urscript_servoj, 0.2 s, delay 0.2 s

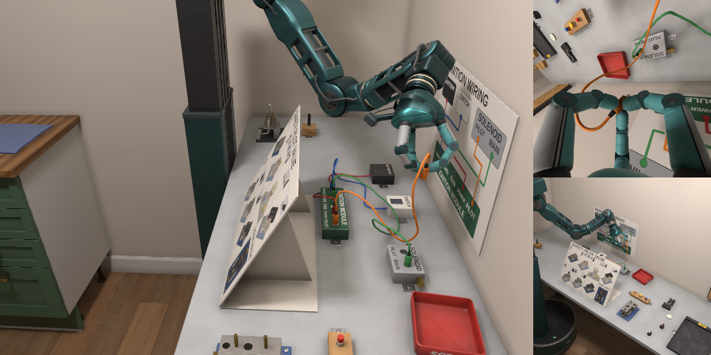R joints 42 38 89 -61 -96 -96, 395 -479 1077, 10 -55 -83, 78 56 -28, 11, tips 0 -15 136, 9 5 136, -14 8 137. Torso joints 732. Base. Camera 161 -1221 1490, -8 86 -50, 100 8 -3
servoj([0.7303, 0.6614, 1.5569, -1.0624, -1.6805, -1.6707])
rq_move(237)
set_thumb([0.000, -0.015, 0.136])
set_index([0.009, 0.005, 0.136])
set_middle([-0.014, 0.008, 0.137])
set_torso([0.732])
set_base([0.000, 0.000, 0.0000])

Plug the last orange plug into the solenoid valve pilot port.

servoj([0.7303, 0.6982, 1.5851, -1.0698, -1.7127, -1.7288])
rq_move(255)
set_thumb([0.000, -0.010, 0.133])
set_index([0.009, 0.005, 0.137])
set_middle([-0.007, 0.002, 0.131])
set_torso([0.707])
set_base([0.000, 0.000, -0.0002])
